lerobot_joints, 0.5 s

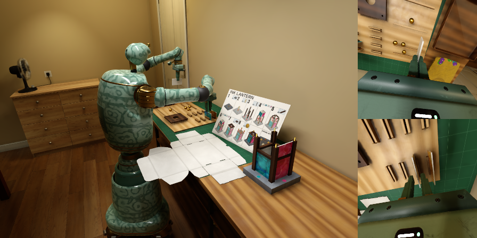R joints 95 13 -85 67 120 -112 3, 592 -68 83, 0 -1 -100, 100 -5 0, 18. L joints 115 45 -86 81 156 -142 -88, 542 297 253, -9 0 -100, 4 100 0, 2. Torso joints 258. Base. Camera -279 -1336 660, 41 83 -39, 88 -47 -6
{"right_j1.pos": 95.3, "right_j2.pos": 12.6, "right_j3.pos": -84.9, "right_j4.pos": 66.8, "right_j5.pos": 119.5, "right_j6.pos": -112.1, "right_j7.pos": 3.2, "right_grip.pos": 16, "left_j1.pos": 115.4, "left_j2.pos": 44.9, "left_j3.pos": -85.6, "left_j4.pos": 80.9, "left_j5.pos": 156.4, "left_j6.pos": -141.9, "left_j7.pos": -88.3, "left_grip.pos": 2, "t1.pos": 258.2, "forward.pos": 0.0, "left.pos": 0.0, "turn_left.pos": 0.0}

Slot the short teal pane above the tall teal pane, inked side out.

{"right_j1.pos": 92.3, "right_j2.pos": 12.5, "right_j3.pos": -84.7, "right_j4.pos": 66.3, "right_j5.pos": 115.8, "right_j6.pos": -109.1, "right_j7.pos": 1.1, "right_grip.pos": 16, "left_j1.pos": 115.4, "left_j2.pos": 44.8, "left_j3.pos": -85.6, "left_j4.pos": 80.9, "left_j5.pos": 156.4, "left_j6.pos": -141.9, "left_j7.pos": -88.2, "left_grip.pos": 0, "t1.pos": 258.2, "forward.pos": 0.2, "left.pos": 0.0, "turn_left.pos": 0.0}
